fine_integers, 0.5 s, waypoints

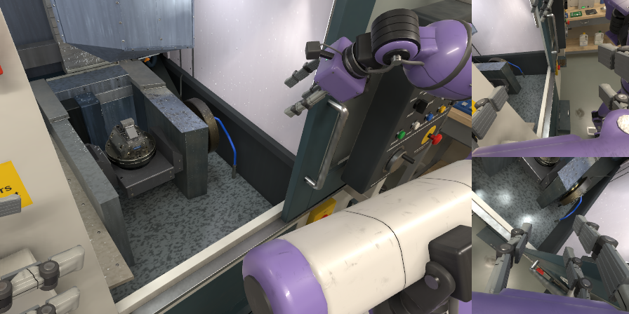R 444 -269 309, 63 4 -78, 48 -81 34, 58. L 324 271 374, 15 -92 -35, -98 -18 4, 128. Camera 44 257 692, 56 -50 -66, -62 -78 7
44415,-26892,30890,26712,8835,9656,5781,32364,27098,37422,16292,-13233,10888,12800

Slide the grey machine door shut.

33918,-39816,30568,28401,10476,10002,5781,32320,27111,37450,16314,-13246,10884,12800
